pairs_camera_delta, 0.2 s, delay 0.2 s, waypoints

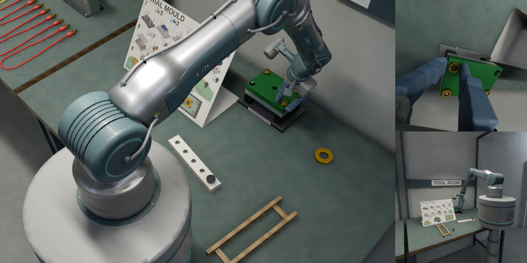R 268 -106 1404, -19 44 88, -68 -70 21, 31. Base. Camera 1156, 0 -62 -79

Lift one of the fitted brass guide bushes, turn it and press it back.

position x=+1 y=+5 z=+5 | base forward=+0 left=+0 turn_left=+0.0
